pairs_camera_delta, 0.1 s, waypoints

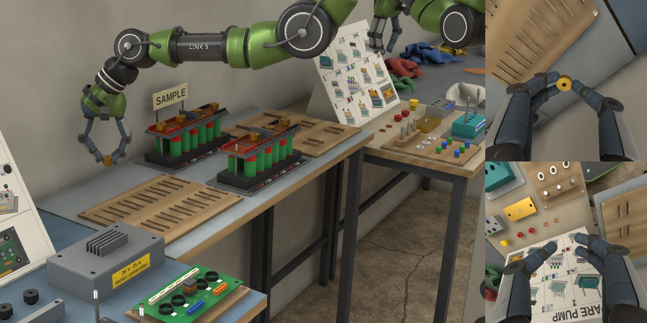R 395 -317 1935, -2 93 36, -76 22 -62, 26, tips 0 -22 145, 12 21 146, -12 21 147. L -284 -14 1448, -3 93 37, -99 2 -12, 15, tips 0 15 145, 12 -18 147, -12 -16 147. Base. Camera 1463, 2 -93 -37

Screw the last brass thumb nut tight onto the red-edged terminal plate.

R: position x=+1 y=+0 z=+0 rotation rx=-0.1 ry=-0.5 rz=+0.0 grip=-1 thumb thumb_x=+0 thumb_y=+1 thumb_z=+0 index index_x=+0 index_y=+0 index_z=+0 middle middle_x=+0 middle_y=-1 middle_z=+0 | L: position x=+35 y=-43 z=-9 rotation rx=+0.0 ry=+0.1 rz=-0.2 grip=-15 thumb thumb_x=+0 thumb_y=-8 thumb_z=-3 index index_x=+0 index_y=+9 index_z=-3 middle middle_x=+0 middle_y=+6 middle_z=-2 | base forward=+0 left=+0 turn_left=+0.0
